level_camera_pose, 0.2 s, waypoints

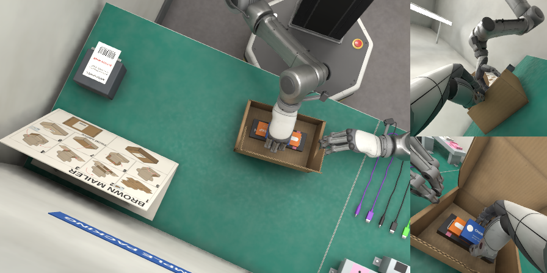R 220 1357 194, 0 100 0, -28 0 -96, 53, tips 13 16 134, 25 85 135, 7 85 135, -11 85 132. L 349 1332 158, -81 58 -13, 59 78 -20, 0, tips 18 -48 134, 25 -60 137, 7 -57 135, -11 -52 132. Base. Camera 1414, 0 99 14, 100 0 0
R555839298500600500472500404053t500500500i500500500m500500500r500500500 L587833290419558487559578480000t500500500i500500500m500500500r500500500 B500500500

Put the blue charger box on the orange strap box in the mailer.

R555839298500600500472500404060t499496500i500503500m500504500r500504500 L587834290420558487560578480000t499499499i499506498
